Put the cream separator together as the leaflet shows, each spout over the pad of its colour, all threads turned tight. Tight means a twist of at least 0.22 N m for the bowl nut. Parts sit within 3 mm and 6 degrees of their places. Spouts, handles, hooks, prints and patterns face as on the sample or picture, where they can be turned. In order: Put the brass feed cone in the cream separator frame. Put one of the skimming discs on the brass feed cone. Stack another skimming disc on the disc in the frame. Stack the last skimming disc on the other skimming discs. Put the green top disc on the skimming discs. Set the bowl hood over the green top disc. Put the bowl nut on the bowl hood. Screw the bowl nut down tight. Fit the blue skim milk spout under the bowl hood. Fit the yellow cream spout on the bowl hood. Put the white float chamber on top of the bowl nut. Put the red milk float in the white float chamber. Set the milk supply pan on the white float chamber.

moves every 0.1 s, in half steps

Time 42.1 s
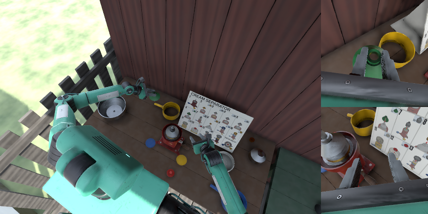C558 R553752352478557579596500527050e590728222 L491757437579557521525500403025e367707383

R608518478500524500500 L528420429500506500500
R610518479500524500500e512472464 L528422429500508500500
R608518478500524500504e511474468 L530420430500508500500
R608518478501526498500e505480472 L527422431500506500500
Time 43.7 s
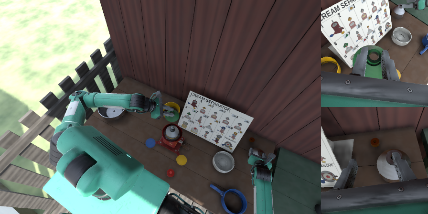C558 R648769334536557574590500457065e593719209 L518714370582557504505500400025e385707391

R563510487500516500500 L513566456501508498500
R543504489500512500500 L506568474500506500500e501532481
R524500493 L501560487500504500500e495522485
L499542493e494514489
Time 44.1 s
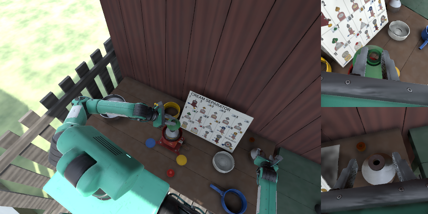C558 R656771332540557572587500451065e593720212 L520728365582557501501500400025e386715386

L497524497
R498498499 L496510499
hold
hold
hold
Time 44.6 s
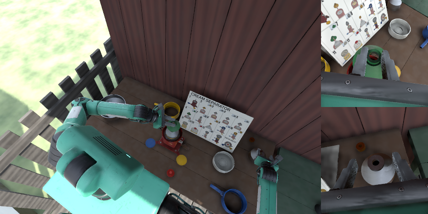C558 R657771332540557571587500451065e593720212 L520730365582557501501500400025e385716385

hold
hold
R494496500 L495498502
R493496501
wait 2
